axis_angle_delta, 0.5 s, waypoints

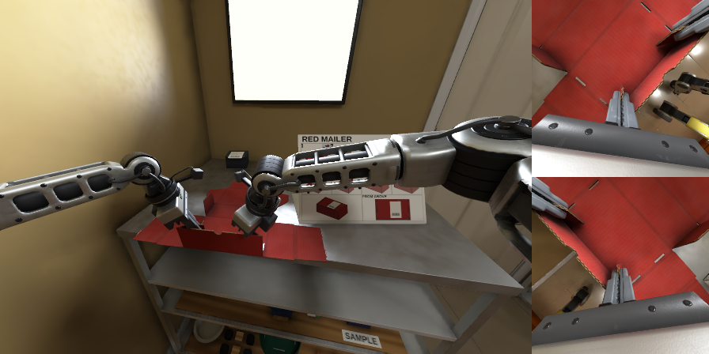R 491 32 923, 29 24 -93, 77 -63 8, 2. L 515 179 923, 19 -32 -93, -94 -34 -7, 2. Base. Camera 132 -2 1256, 90 -2 -43, -3 -100 0

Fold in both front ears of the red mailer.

right position: 0.7 -0.9 0.0; rotation: 0.07 0.00 -1.00 12.5; gripper: 0.0
left position: 0.8 0.0 0.0; rotation: -0.07 0.00 1.00 12.5; gripper: 0.0
base: 0.0 0.0 0.0
